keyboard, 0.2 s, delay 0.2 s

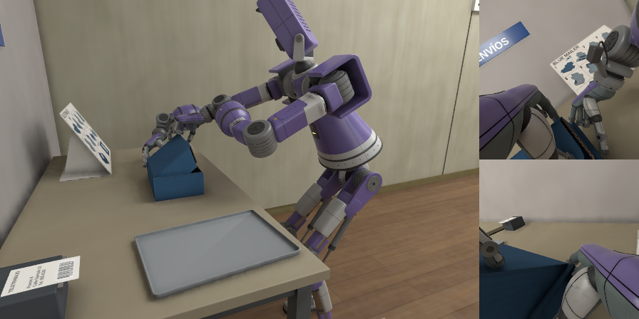R -323 368 1214, 46 70 -54, -77 0 -64, 74, tips 15 -12 123, 14 110 122, 7 44 75, -10 40 66. L -247 279 1216, -44 90 -7, 89 44 13, 32, tips 14 -11 124, 16 -74 125, 7 -43 68, -10 -40 64. Base. Camera 1230, 0 29 96, 100 1 0

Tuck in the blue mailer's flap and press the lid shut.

R> x4 index 0 -2 1 L> d7 f13 w2 k1 j7 x17 thumb 0 2 -1 index -1 -2 0 ring 0 -1 -1
